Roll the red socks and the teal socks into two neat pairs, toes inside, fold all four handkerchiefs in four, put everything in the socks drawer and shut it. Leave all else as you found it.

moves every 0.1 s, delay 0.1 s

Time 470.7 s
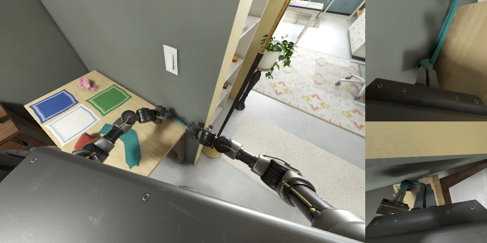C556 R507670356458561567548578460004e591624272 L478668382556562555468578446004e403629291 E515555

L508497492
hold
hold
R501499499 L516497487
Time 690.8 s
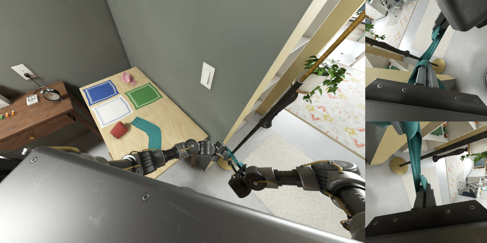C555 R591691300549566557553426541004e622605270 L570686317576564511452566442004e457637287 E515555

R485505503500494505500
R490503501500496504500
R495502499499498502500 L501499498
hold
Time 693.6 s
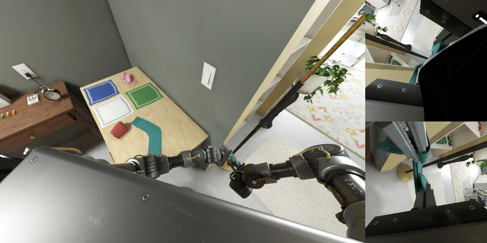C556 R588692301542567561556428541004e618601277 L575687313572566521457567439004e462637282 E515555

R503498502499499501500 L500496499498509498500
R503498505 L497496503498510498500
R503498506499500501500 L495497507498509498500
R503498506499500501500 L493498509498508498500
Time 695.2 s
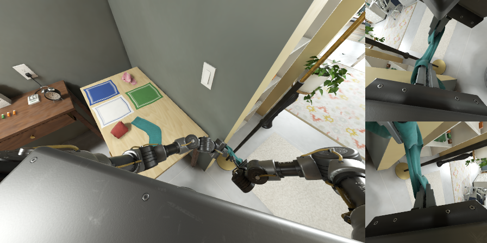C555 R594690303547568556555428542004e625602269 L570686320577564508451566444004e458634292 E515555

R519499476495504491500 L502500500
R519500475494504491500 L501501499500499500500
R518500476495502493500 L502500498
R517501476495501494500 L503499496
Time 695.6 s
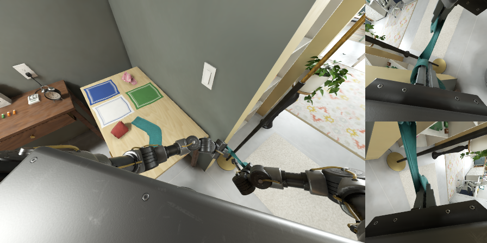C556 R600689297557566549550425543004e629607258 L571687320576564509451566443004e459634290 E515555

R515502479 L504499496
hold
R513503481496500497500
hold
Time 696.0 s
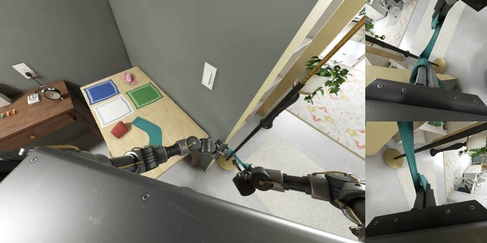C556 R601688296559565549549424542004e629608256 L572687319576564509451566443004e460634290 E515555

R512504480496499497500
R512504481
hold
hold
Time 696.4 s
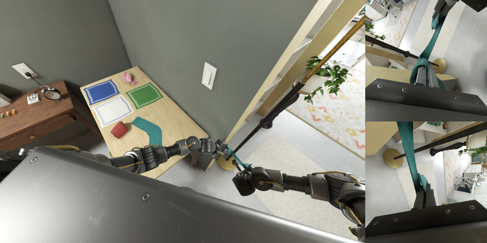C556 R601689296559565548549424542004e629608256 L572687319576564510451566443004e460634290 E515555

hold
L502499497
hold
hold
hold
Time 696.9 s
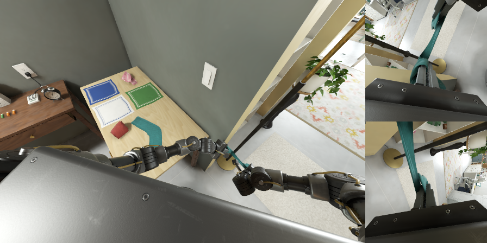C556 R601689296559565548549424542004e629608256 L572687320576564509451566443004e460634290 E515555

R505504489498497501500 L510499486
R498505496500495504500 L518499476
R494505501502494506500 L522499471
R491504504502494508500 L521499471
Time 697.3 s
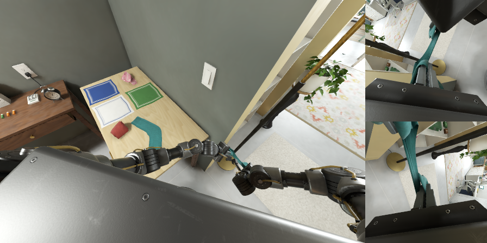C556 R597690300552566554552425541004e627604265 L576687315575565511452566442004e462635288 E515555

R490503506502495508500 L520498471500501500500
R490502506502496507500 L522497467e513498495
R492501503502497506500 L523496466e513496501
R496501500501498504500 L523496466e512495502
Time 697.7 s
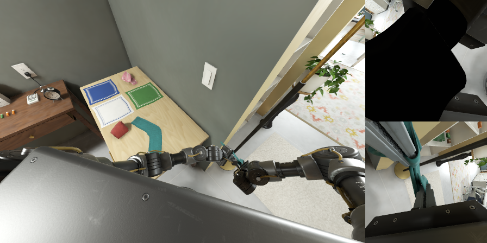C556 R594690304543568559556428541004e623597276 L579687312573566517455566440004e466635285 E515555

L523496466e512496500
Le511497498
hold
L520495467
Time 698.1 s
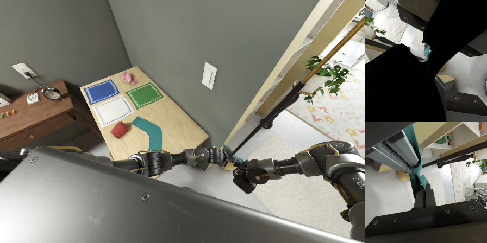C556 R593690304542568560557429541004e622596277 L579688311573566518455566440004e466635285 E515555

hold
hold
R509500485498501498500 L513495477
R517499476496503494500 L506495487
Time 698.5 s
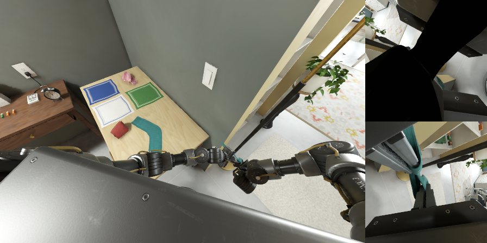C556 R594690303543568559556429542004e623597275 L579687311573566517455566440004e465635285 E515555

R521499470495504492500 L501496495
R522499471494504491500 L497497501
R521500472494504491500 L493498506
R521501472493503491500 L491498509
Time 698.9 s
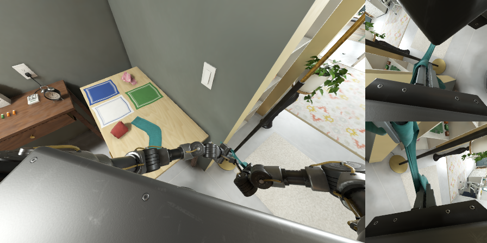C556 R599689297554566552552425541004e629604262 L575687316575565512452566442004e461634291 E515555

R519502473494502492500 L492499508
R519502474494501494500 L496499505
R517503475
R516504476495499496500
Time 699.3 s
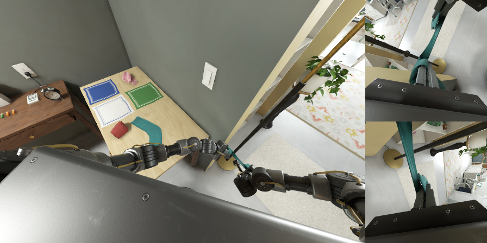C556 R602688294559565548550424542004e630607256 L572687319576564510452566442004e460633292 E515555

R515504477
hold
hold
L503499495
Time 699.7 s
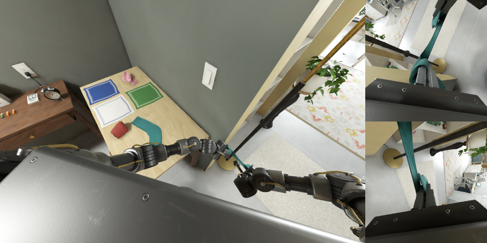C556 R602688294559565549549424542004e630607256 L572687319576564510452566442004e460633292 E515555

hold
hold
hold
hold
Le498494511
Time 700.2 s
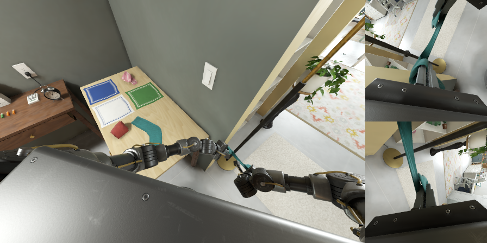C556 R602688294559565549549424542004e630607256 L572687319576564510452566442004e460633292 E515555

Le497489520
Le497487523
Le499487522
Le500486522
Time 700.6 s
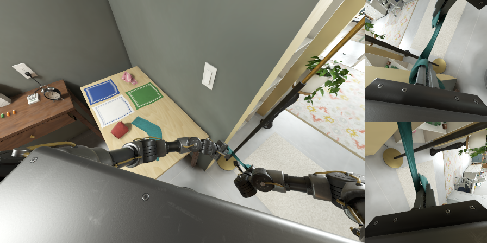C556 R602689294559565549549424542004e630607256 L572687318576564510452566442004e459629301 E515555

R511504481496498498500 L505503493e504489516
R504505489498497502500 L510514486e512497500
R497505497500495505500 L516523479
R493505502502494507500 L517527476
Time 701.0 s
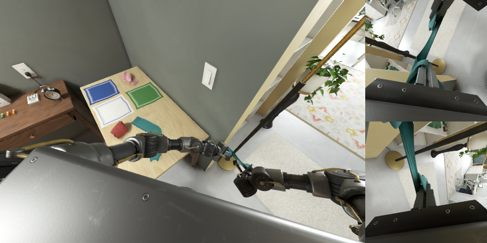C556 R599689297554566552552425541004e628604262 L575693316576564511452566442004e463627303 E515555

R490504505502494507500 L517526476
R488503508502495507500 L517525474
R489503507501496506500 L518523470
R493502505501497505500 L518520468
